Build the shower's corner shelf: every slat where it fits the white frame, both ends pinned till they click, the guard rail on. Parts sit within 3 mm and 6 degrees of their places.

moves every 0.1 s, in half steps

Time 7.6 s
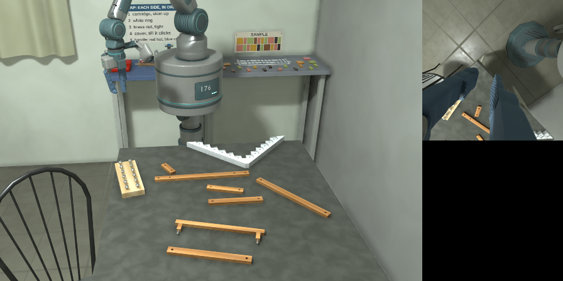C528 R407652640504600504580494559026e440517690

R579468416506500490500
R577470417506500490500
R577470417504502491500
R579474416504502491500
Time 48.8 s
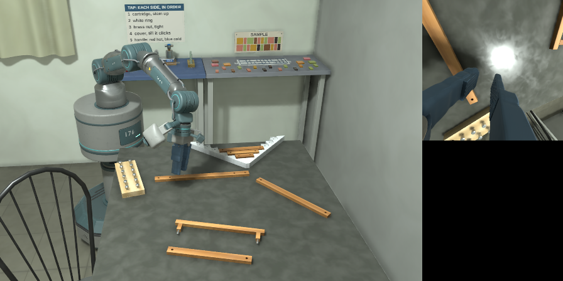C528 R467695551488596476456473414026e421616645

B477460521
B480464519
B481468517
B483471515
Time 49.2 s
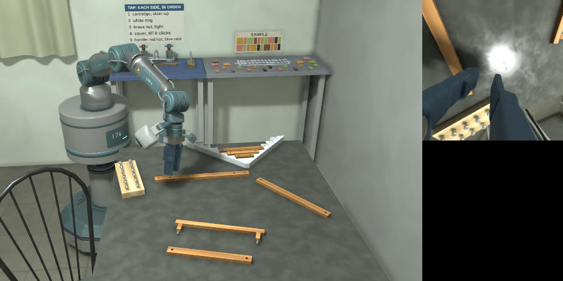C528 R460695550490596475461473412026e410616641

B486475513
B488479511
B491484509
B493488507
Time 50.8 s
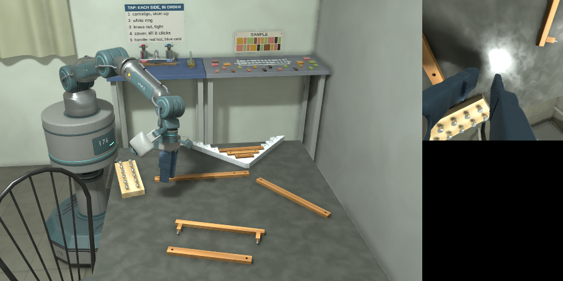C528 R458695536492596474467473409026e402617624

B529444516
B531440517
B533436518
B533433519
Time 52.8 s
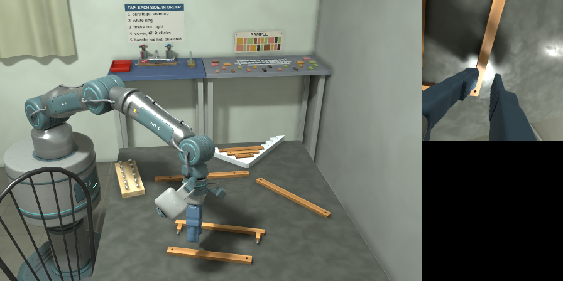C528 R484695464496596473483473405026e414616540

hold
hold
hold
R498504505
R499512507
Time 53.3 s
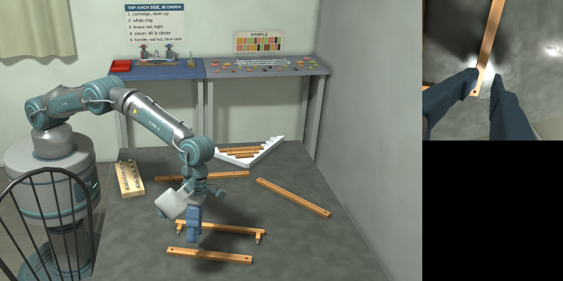C528 R484696464496596474483473405026e414616540

R500526509500498500500
R502536508
R500544504
R499544498
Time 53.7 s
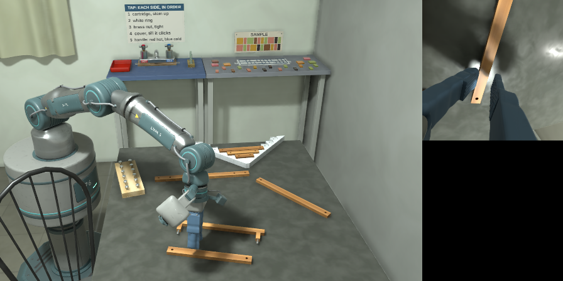C528 R485703465496596474484473405026e415619540

R496540497
R497532499
R498522501
R498510501
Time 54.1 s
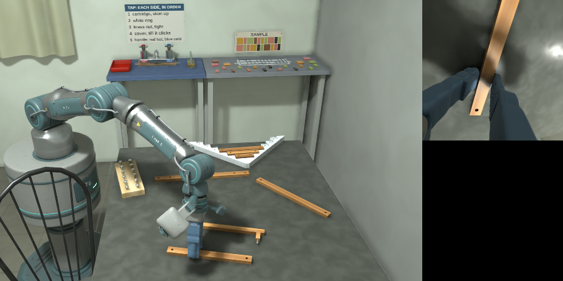C528 R485710464496596474484473405026e416622539

hold
R497500504500500500474
hold
hold
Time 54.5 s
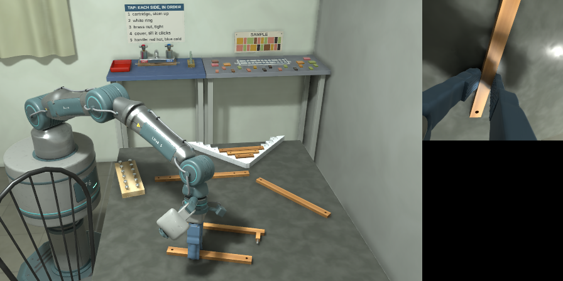C528 R485711464496596474484474405022e416622539

R498498501
hold
hold
hold
R497490504
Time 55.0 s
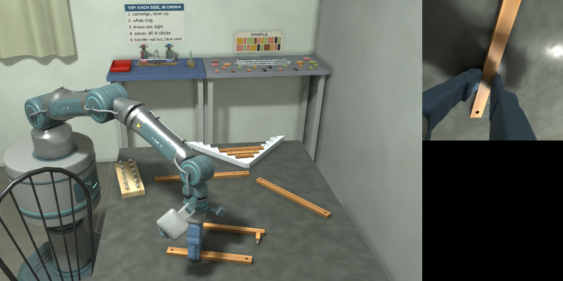C528 R485711464496596474484473405021e416622539

R497480504
R497458504
R495442503497496499500
R485430505497490499500
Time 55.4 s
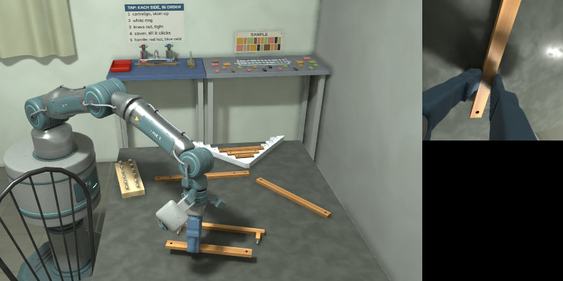C528 R484703464497596473486473405021e415619540

R472430507497484499500
R461432511496476500500
R450438512495468498500
R443444515493462499500
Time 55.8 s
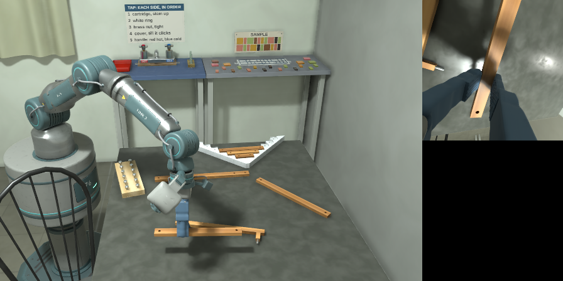C528 R476691466503595469503469405021e407602544

R440446514493460499500
R441446516493460499500
R440446514495462498500
R440446514494462496500
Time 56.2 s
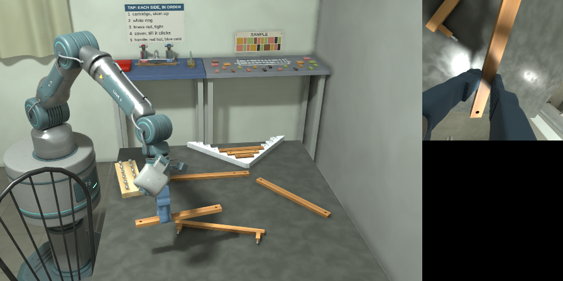C528 R464681468513593467529464411021e394585550

R441446516494460496500
R441446516496460496500
R441448516496460496500
R441452516496462496500
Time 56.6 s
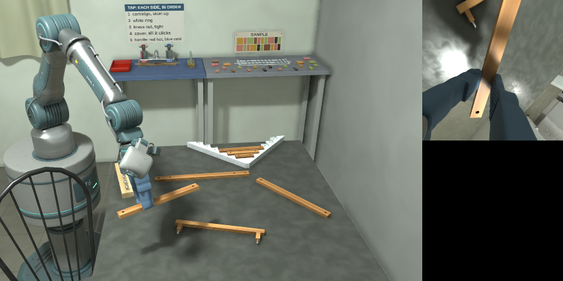C528 R452671471525591467551459424021e381573556

R442454518496460496500
R442456518496460496500
R442458518495460494500
R440458519496460493500
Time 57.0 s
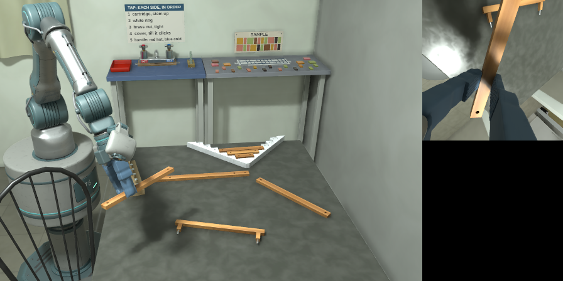C528 R442664474535589471566455439021e369565562

R440458519497460495500
R442460518497458495500
R442460518497458495500
R440460519499460494500
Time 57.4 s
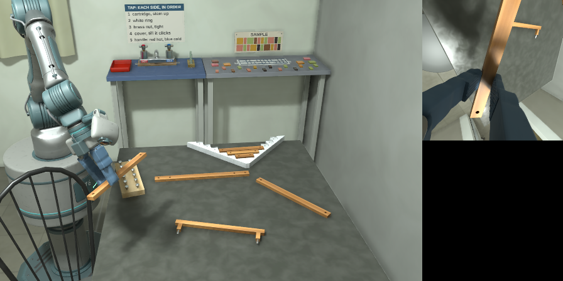C528 R429655478546587482579450464021e360561566

R441460521499460494500
R446464518499464494500
R454470516499468494500
R468478512500478496500
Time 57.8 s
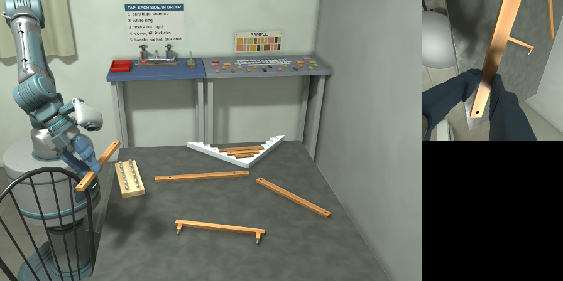C528 R419649481553585492583447484021e354560568

R479484508501486497500
R489492505
R495496503
hold
hold
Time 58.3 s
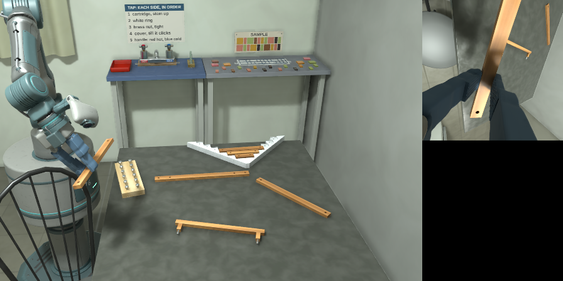C528 R417648481554584495583446487021e353560568

B499502499
B496507496
B491515492
B486524487
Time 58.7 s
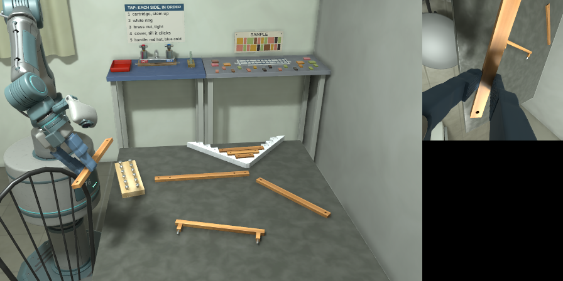C528 R415648483553584495583446486021e352560571

B481532483
B477540478
B473546475
B470553471
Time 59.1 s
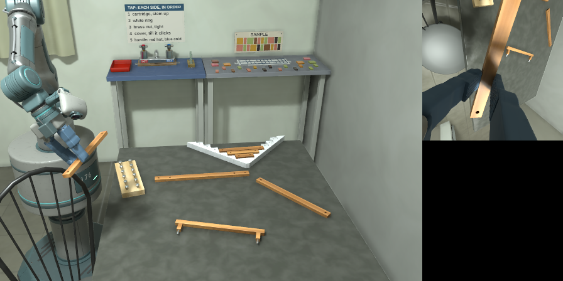C528 R406648496553584491582446481021e347560587

B467557469
B465562467
B463564466
B463566465
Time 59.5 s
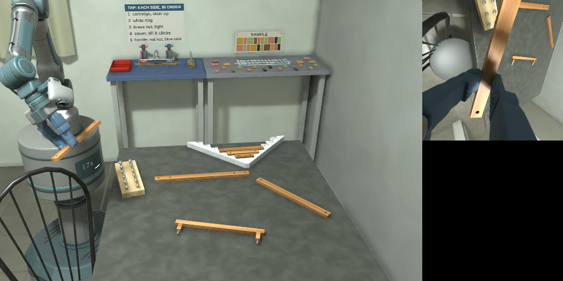C528 R392648517552584487580446474021e342560613

B463566464
B463566464
B464564466
B466560468
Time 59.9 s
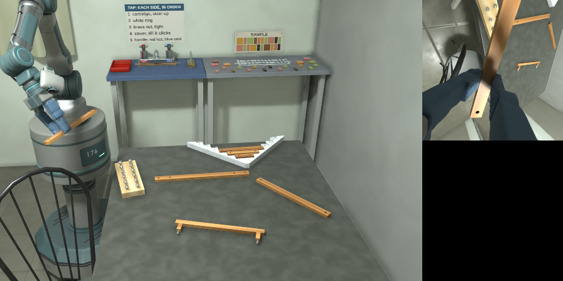C528 R380648542551584482577446466021e339560642

B468556470
B471551472
B474545476
B478537480
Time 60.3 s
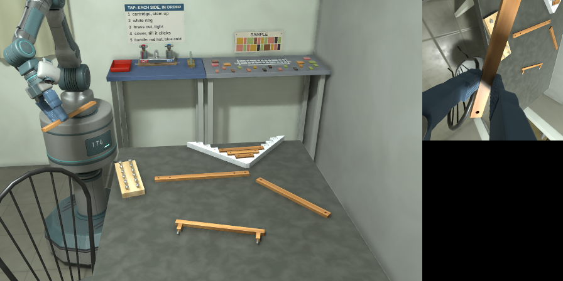C528 R371648562549584478574446460021e339560665

B482529484
R499496503500498500500 B487522488
B492513492
B497506497
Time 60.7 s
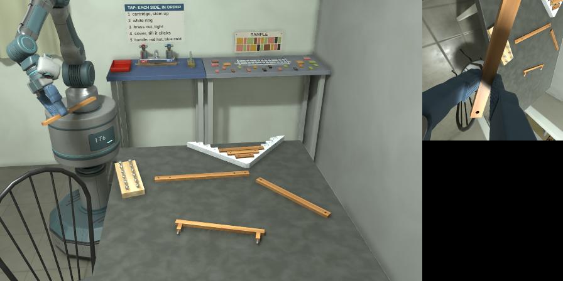C528 R368648572548584476573446458021e339560676

R498498501 B501503498
B503506497
B504511495
B505516493
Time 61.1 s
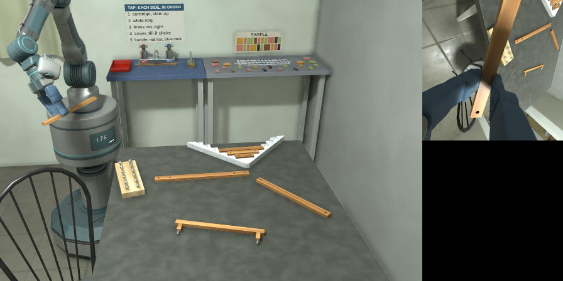C528 R369648573548584476573446457021e341560677

B507520491
B508524488
B510528486
B511533484
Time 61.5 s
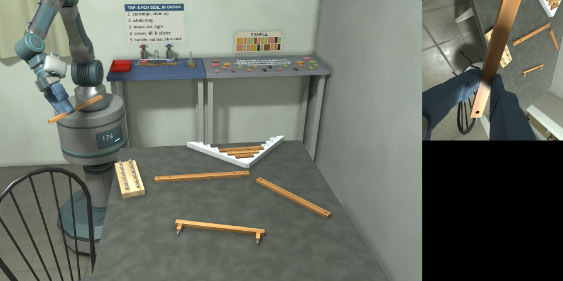C528 R373648577547584474571446455021e349560682

B513537483
B514541481
B516544479
B517548477
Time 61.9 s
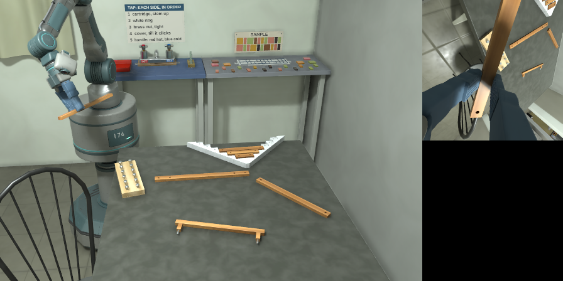C528 R381648583546584472569446452021e362560689

B518551475
B519554474
B520557472
B522561471
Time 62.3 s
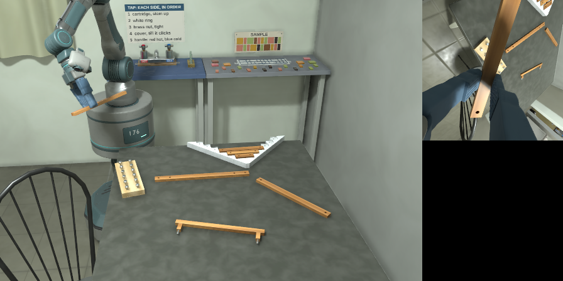C528 R391648590544584469565446447021e380560698

B523563470
B524566469
B524568467
B525570466
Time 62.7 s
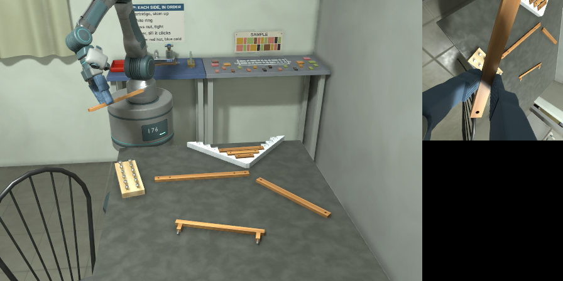C528 R403648597541584466561446442021e403560706

B526571466
B527573465
B528575464
B528576463
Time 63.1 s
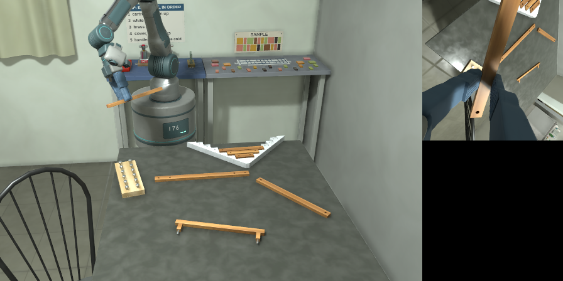C528 R418648605538584462555446436021e429560714

B528577463
B528577463
B528577463
B529577463
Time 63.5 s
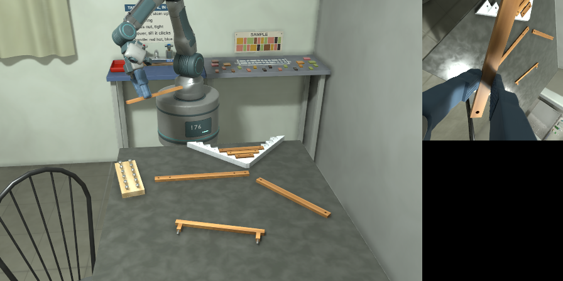C528 R438648613533584457548446430021e458560719

B529578463
B528577463
B528576463
B528575464
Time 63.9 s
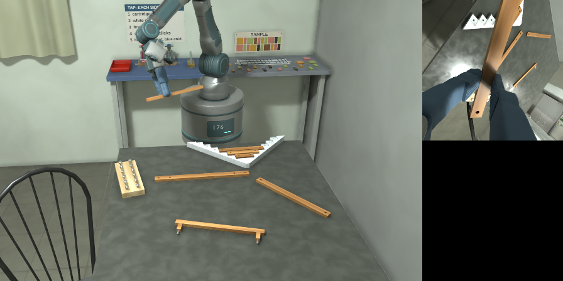C528 R456648617528584454540446426021e487560721

B527575464
B526573465
B526571466
B525569467
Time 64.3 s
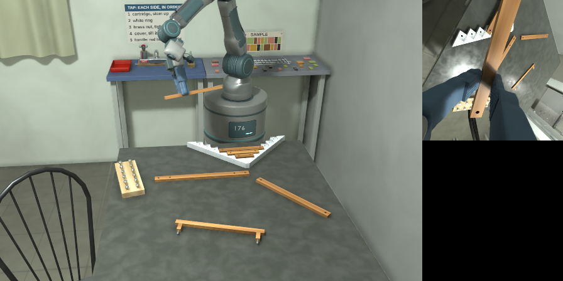C528 R472648620524584452534446423021e514560720

B524567467
B524565468
B523562470
B522560472
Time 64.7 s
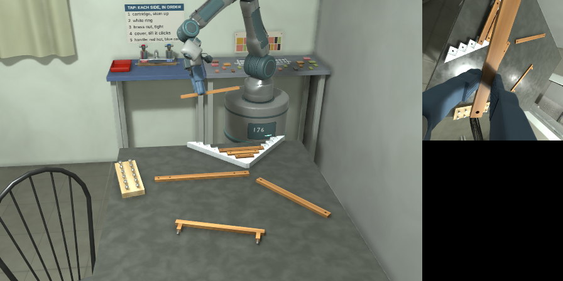C528 R490648620520584450526446420021e539560716

B520557473
B519554474
B517550476
B516546478
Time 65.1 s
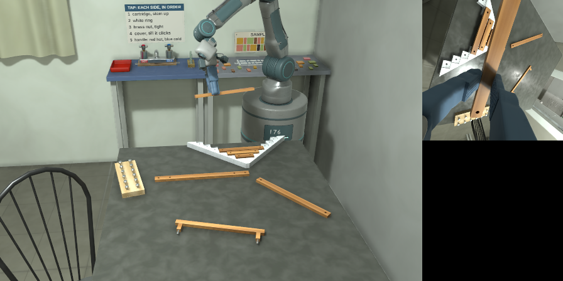C528 R501648620516584449520446418021e559560712

B515543480
B514539481
B513536483
B511531485
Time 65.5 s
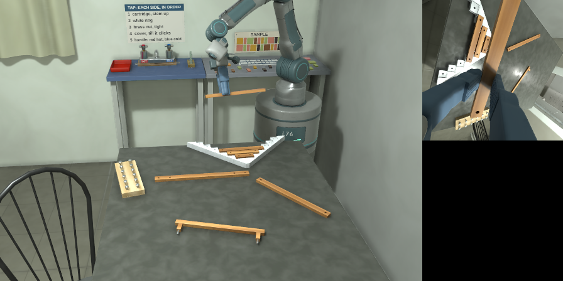C528 R512648619513584448516446417021e573560708

B509527487
B508523489
B506519491
B505515493
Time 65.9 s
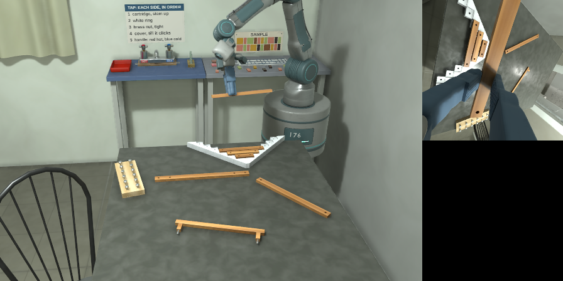C528 R518648618511584447513446417021e582560705

B503510495
hold
hold
hold
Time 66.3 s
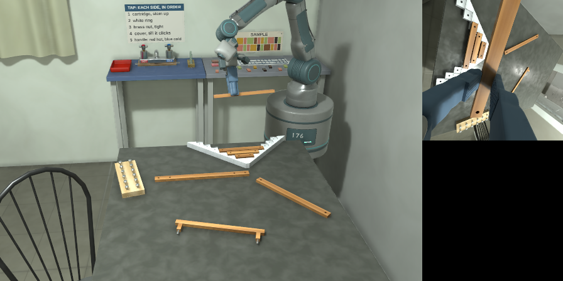C528 R520648618511584447512446416021e584560705

hold
hold
R503510501
R501526502
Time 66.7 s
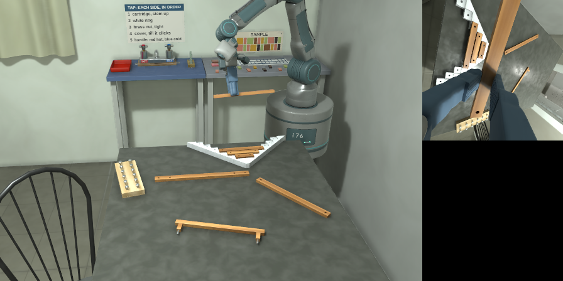C528 R520648618511584447512446416021e584560705

R499554498
R499576498500502500500
R498602496
R498614496
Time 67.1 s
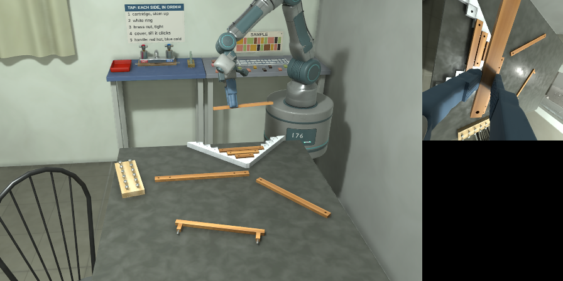C528 R519663617511584447511446416021e579562701

R498620496
R499616498501502502500
R499606498
R500592500
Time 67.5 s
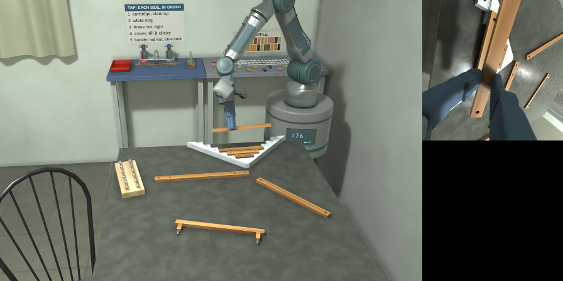C528 R518687616510585448511447416021e569569693

R500568500
R501542502
R501516502
R503502501
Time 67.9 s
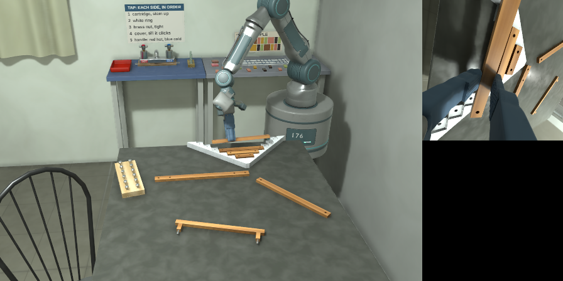C528 R518698616510585448511447416021e564574689

hold
hold
hold
R501510502
R501524502497502499500
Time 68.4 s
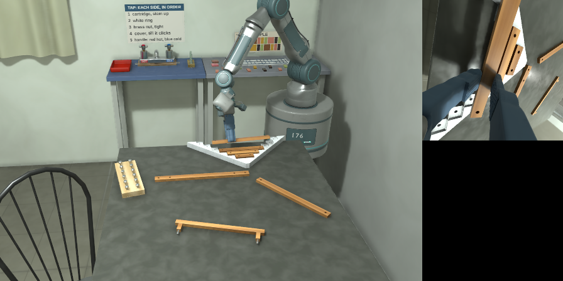C528 R518699616510585448511447416021e563574689

R501530502
R502522504
R499512503
R498506501
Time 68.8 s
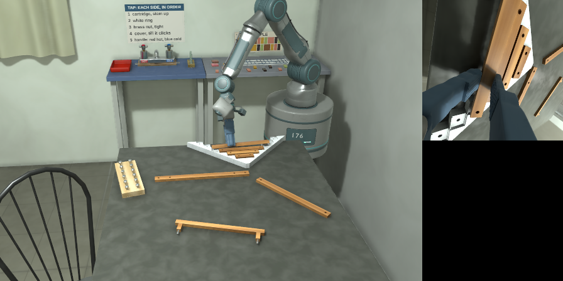C528 R518704616510584447510446416021e561576687

R497502499
R498500501501500502500
R501500502500500504500
R501500502
